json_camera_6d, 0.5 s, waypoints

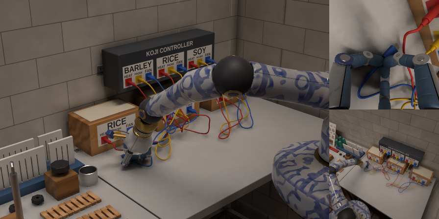R -112 160 1559, -30 63 72, 44 -58 69, 2, tips 0 -10 131, 6 3 129, -8 6 131. Base. Camera 1548, -1 -92 -38
{"arm": {"position": [-0.112, 0.160, 1.559], "rotation": [-0.847, -0.521, 0.102, 0.439, -0.580, 0.687], "gripper": 0.002, "thumb": [0.000, -0.010, 0.131], "index": [0.006, 0.003, 0.129], "middle": [-0.008, 0.006, 0.131]}, "base": [0.000, 0.000, 0.000]}

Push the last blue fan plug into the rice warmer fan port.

{"arm": {"position": [-0.108, 0.137, 1.543], "rotation": [-0.852, -0.516, 0.089, 0.430, -0.592, 0.681], "gripper": 0.000, "thumb": [0.000, -0.005, 0.128], "index": [0.002, 0.002, 0.128], "middle": [-0.003, 0.001, 0.128]}, "base": [0.000, 0.000, 0.000]}
